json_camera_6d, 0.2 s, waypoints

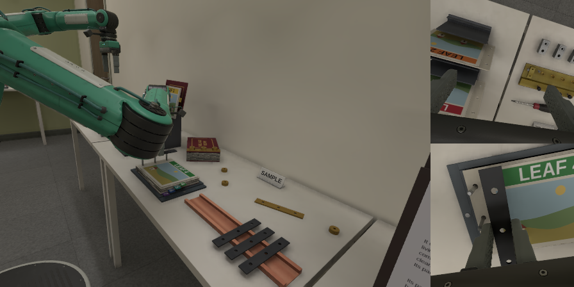R -212 29 861, -6 95 31, 63 27 -73, 23. L -484 -343 1059, -6 95 31, -71 -26 66, 110. Base. Camera 395, 6 -95 -31
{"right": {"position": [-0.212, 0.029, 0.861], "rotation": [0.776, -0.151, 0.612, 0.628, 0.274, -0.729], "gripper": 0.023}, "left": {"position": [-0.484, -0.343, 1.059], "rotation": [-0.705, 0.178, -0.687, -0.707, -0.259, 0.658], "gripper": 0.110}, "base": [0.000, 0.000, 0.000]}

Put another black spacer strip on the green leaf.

{"right": {"position": [-0.222, 0.027, 0.872], "rotation": [0.776, -0.153, 0.612, 0.628, 0.274, -0.729], "gripper": 0.000}, "left": {"position": [-0.484, -0.343, 1.058], "rotation": [-0.705, 0.179, -0.686, -0.707, -0.260, 0.658], "gripper": 0.110}, "base": [0.000, 0.000, 0.000]}
